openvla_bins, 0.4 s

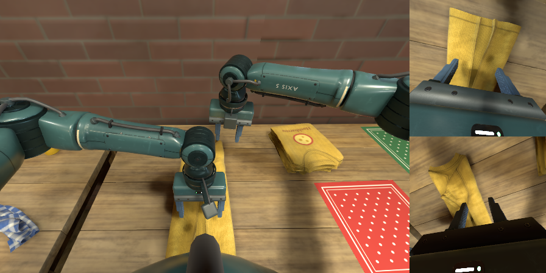R 69 0 558, 0 67 74, 99 10 -9, 47. L -10 189 464, 0 82 58, -100 1 0, 85. Base. Head 0 42. Camera 1342, 0 -74 -67

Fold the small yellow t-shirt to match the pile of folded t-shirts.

139 124 134 116 153 176 116 128 137 145 132 128 128 208 128 128 128 128 128
